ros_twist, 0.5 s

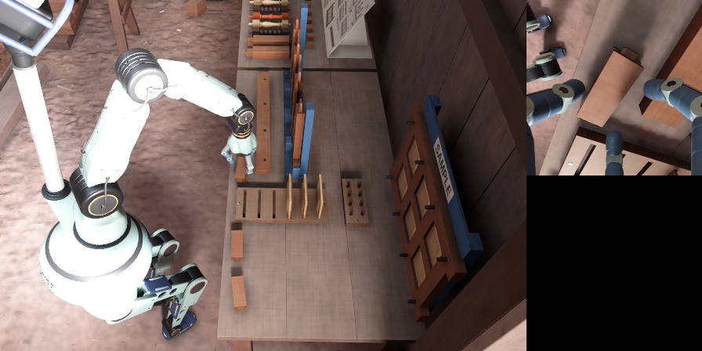R 419 -67 53, 1 0 -100, 70 -72 0, 63, tips 0 -39 147, 34 20 147, -34 20 146. Base. Camera -136 -850 1289, 37 46 -81, 77 -63 0

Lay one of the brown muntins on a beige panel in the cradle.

twist: {linear: {x: -0.002, y: -0.008, z: -0.064}, angular: {x: 0.00, y: 0.01, z: 0.00}}
gripper: {position: 0.063}
thumb: {thumb_x: 0.000, thumb_y: 0.000, thumb_z: 0.000}
index: {index_x: 0.000, index_y: 0.000, index_z: 0.000}
middle: {middle_x: 0.000, middle_y: 0.000, middle_z: 0.000}
cmd_vel: {linear: {x: 0.000, y: 0.000}, angular: {z: 0.000}}
